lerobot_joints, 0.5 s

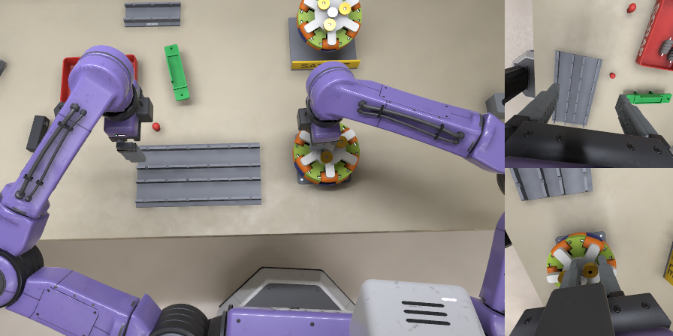R joints 110 15 81 89 -37 -105 7, 474 16 98, 0 0 -100, 99 13 0, 32. L joints 114 74 90 107 -19 -144 6, 437 362 177, 0 0 -100, 100 8 0, 94. Torso joints 581. Base. Camera 142 132 963, 29 1 -96, 5 -100 0
{"right_j1.pos": 110.5, "right_j2.pos": 15.1, "right_j3.pos": 81.0, "right_j4.pos": 88.6, "right_j5.pos": -36.9, "right_j6.pos": -105.3, "right_j7.pos": 7.1, "right_grip.pos": 34, "left_j1.pos": 114.4, "left_j2.pos": 74.3, "left_j3.pos": 90.2, "left_j4.pos": 106.9, "left_j5.pos": -19.3, "left_j6.pos": -143.7, "left_j7.pos": 6.3, "left_grip.pos": 100, "t1.pos": 581.4, "forward.pos": 0.0, "left.pos": 0.0, "turn_left.pos": 0.0}

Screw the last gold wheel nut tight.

{"right_j1.pos": 117.8, "right_j2.pos": 13.2, "right_j3.pos": 72.2, "right_j4.pos": 87.4, "right_j5.pos": -32.6, "right_j6.pos": -97.5, "right_j7.pos": 41.4, "right_grip.pos": 22, "left_j1.pos": 114.6, "left_j2.pos": 74.2, "left_j3.pos": 90.2, "left_j4.pos": 106.7, "left_j5.pos": -19.1, "left_j6.pos": -143.8, "left_j7.pos": 6.4, "left_grip.pos": 100, "t1.pos": 580.6, "forward.pos": 0.1, "left.pos": 0.0, "turn_left.pos": 0.0}
